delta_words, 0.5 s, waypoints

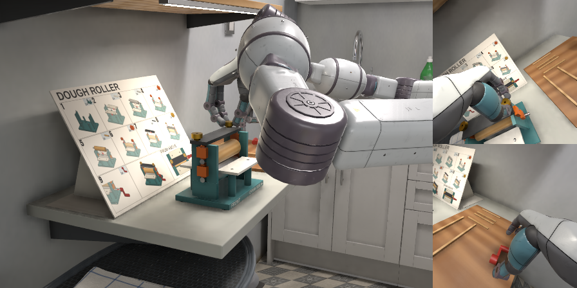R 147 316 1556, -8 93 -36, -99 -2 16, 64, tips 21 1 153, 21 115 155, 9 54 93. L 33 209 1155, 0 100 -1, 90 -1 -44, 13, tips 23 -41 152, 34 -75 155, 9 -75 154. Base. Camera 1249, 0 23 97, 100 0 0

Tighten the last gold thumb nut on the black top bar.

R up 1 away 1 open 1t500500500i500501500m500500500 L up 1 cw 27 close 13t501472489i497518493m500512494 B501499500
